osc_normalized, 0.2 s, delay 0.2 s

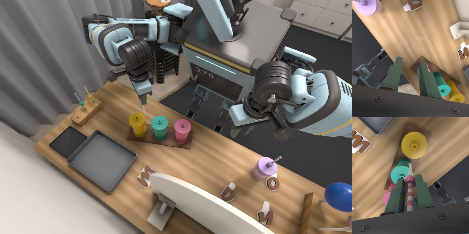R 421 -165 276, 1 -1 -100, -50 -86 0, 18. L 389 196 342, 0 1 -100, 74 -67 -1, 28. Base. Camera 720 159 814, -47 -27 -84, -55 84 4

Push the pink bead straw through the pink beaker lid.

[-0.120, 0.271, -0.014, 0.000, 0.000, 0.000, 0.72, 0.000, 0.000, 0.000, 0.000, 0.000, 0.000, 0.50, 0.000, 0.000, 0.000]
